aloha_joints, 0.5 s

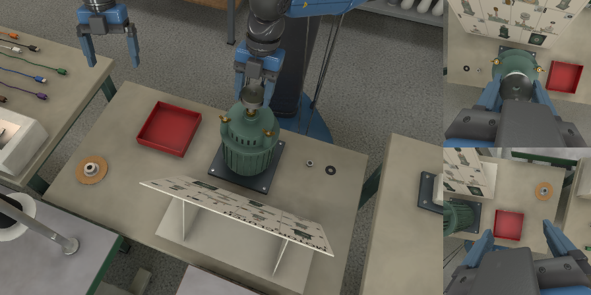R joints 38 5 116 15 -106 -42, 435 -426 350, 34 6 -94, 17 -99 0, 94. L joints -43 14 98 -8 -99 31, 453 -90 312, 26 -5 -97, -17 -98 0, 57. Torso joints 845. Base. Camera 938 -45 914, -49 -13 -86, -20 98 -3
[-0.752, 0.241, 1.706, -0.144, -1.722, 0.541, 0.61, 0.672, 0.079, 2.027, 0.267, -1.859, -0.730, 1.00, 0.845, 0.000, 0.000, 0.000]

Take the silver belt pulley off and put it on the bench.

[-0.540, 0.133, 1.856, -0.095, -1.741, 0.338, 0.51, 0.673, 0.079, 2.027, 0.268, -1.858, -0.731, 1.00, 0.845, 0.000, 0.000, 0.000]
